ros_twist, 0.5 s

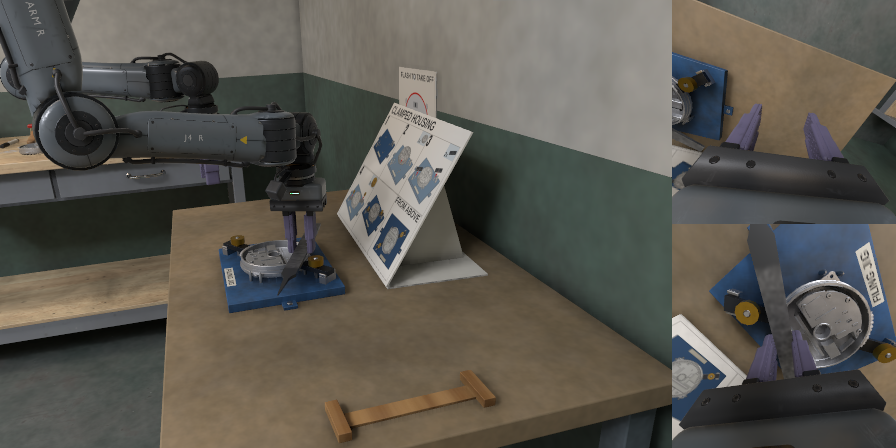R 382 -82 60, 0 1 -100, -95 32 0, 24. L 213 187 141, 0 0 -100, -22 98 0, 60. Base. Camera 300 -1014 431, 15 93 -34, 98 -17 -5

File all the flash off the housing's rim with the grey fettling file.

right_twist: {linear: {x: 0.000, y: -0.002, z: -0.016}, angular: {x: 0.00, y: 0.00, z: 0.00}}
right_gripper: {position: 0.001}
left_twist: {linear: {x: 0.000, y: 0.000, z: 0.000}, angular: {x: 0.00, y: 0.00, z: 0.00}}
left_gripper: {position: 0.060}
cmd_vel: {linear: {x: 0.000, y: 0.000}, angular: {z: 0.000}}
